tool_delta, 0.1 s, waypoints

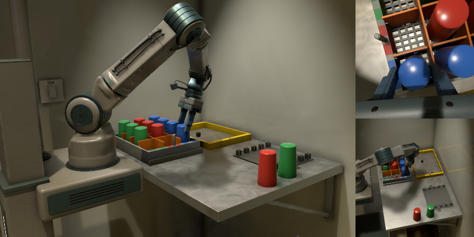R 13 316 1294, -31 94 -15, -42 1 91, 53. Base. Camera 413, -1 21 98, 100 3 0

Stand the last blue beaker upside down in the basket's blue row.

R500500500500500500507 B500500500
